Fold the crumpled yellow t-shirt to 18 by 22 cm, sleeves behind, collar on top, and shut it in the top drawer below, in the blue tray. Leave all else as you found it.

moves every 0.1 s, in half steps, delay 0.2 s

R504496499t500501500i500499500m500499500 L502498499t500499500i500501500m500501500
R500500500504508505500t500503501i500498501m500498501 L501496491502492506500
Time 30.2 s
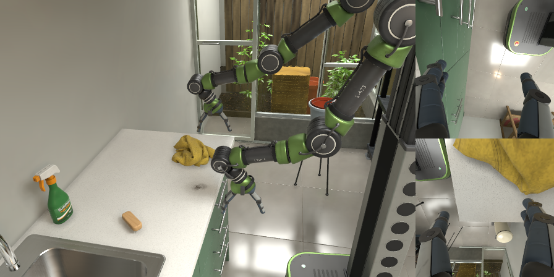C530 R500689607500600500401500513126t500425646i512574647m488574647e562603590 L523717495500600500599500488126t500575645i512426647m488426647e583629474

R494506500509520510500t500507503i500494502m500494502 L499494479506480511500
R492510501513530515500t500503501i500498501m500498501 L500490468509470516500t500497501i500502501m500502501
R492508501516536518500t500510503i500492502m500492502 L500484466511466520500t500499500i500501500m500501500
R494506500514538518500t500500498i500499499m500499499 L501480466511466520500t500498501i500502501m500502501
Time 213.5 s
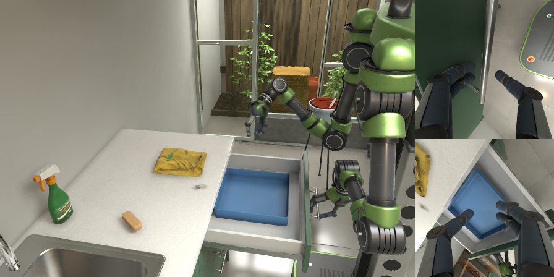C530 R544687587475595481577531556040t500471646i512528647m488528647e635691578 L600739511440579514577562482035t500527645i512475647m488475646e612679421

L534456493i500500499m500501500
L530464493i500503499m500503499
L520478495
Lm500502500
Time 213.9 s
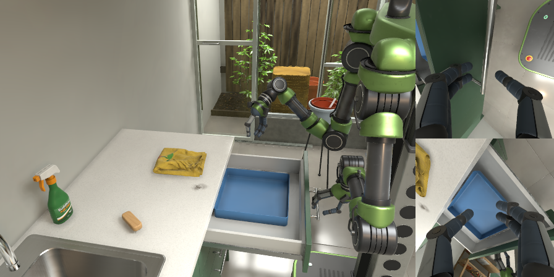C530 R544687587475595481577531556040t500471646i512528647m488528647e635691578 L604733510440579515577562482040t500527645i512471647m488471647e607679421

hold
Li500501500m500501500
hold
R502496499 L500494500
R502484499e500486500 L502484499e502486499
R502468499e500468500 L502468499e500468500
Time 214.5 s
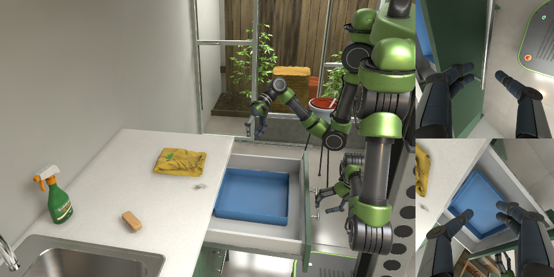C530 R544687587475595481577531556040t500471646i512528647m488528647e635691578 L606731510440579514577562482037t500527645i512474646m488474647e605679421

R503450501e500454500 L502452499e500454500
R503438501e495448503 L502440499e501450502
R503438501e493448503 L502438499e501450502
R502442499e496450502 L503444501e501450502
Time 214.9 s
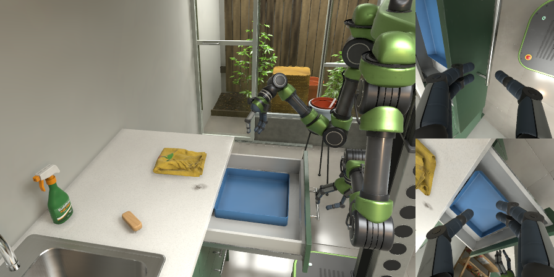C530 R544681587475595481577531556040t500471646i512528647m488528647e634686578 L606725510440579514577562482037t500527645i512474646m488474647e605674421

R502448499e500450500 L503450501e501450502
R502448499e500450500 L502450499e500450500
R502450499e500450500 L502450499e500450500
R502450499e500450500 L502448499e500450500
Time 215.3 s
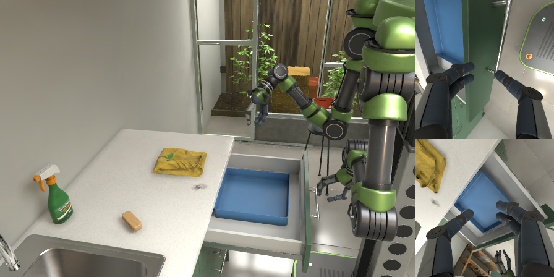C530 R544671587475595481577531556040t500471646i512528647m488528647e633677578 L606715510440579514577561482037t500527645i512474646m488474647e605666422

R502450499e502450499 L502450499e500450500
R503456501e505450497 L503456501e500450500
R503468501e509456496 L502470499e502456499
hold
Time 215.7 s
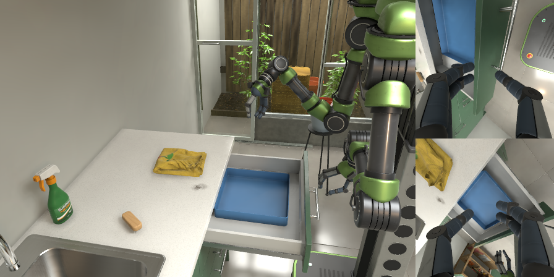C530 R544662587475595481577531556040t500471646i512528647m488528647e633669578 L606706510440579514577562482037t500527645i512474646m488474647e605657421

hold
hold
R502498499
hold
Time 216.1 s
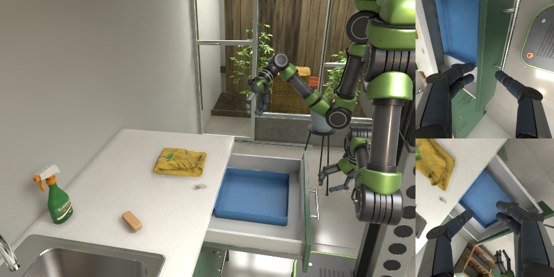C530 R544660587475595481577531556040t500471646i512528647m488528647e635663578 L606704510440579514577562482037t500527645i512474646m488474647e605651421

hold
R492502502t500499500i500501500m500501500 L494496507498490490500t500501500i500499500m500499500
R481508502m500502500 L485492511498478481500
R472512502499502498500 L476488515501470473500
R472514502t500498500i500502500m500502500 L472486515505468472500t500502500i500498500m500498500
R470514503 L467484515507468472500
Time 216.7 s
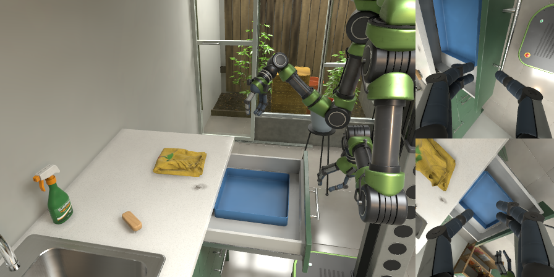C530 R543660587475595481577531556041t500470646i512529647m488528647e634663578 L605703510444582510581557486038t500528645i512473646m488473647e610652422

R469516503498502501500t500498500m500502500 L461482516511466475500t500502500i500498500m500498500
R468516502 L452482515511466477500m500498500
R466516502500502500500t500498500i500502500 L446480516514468478500t500502500i500498500m500498500
R465516501499502498500 L438478518518468481500i500498500m500498500
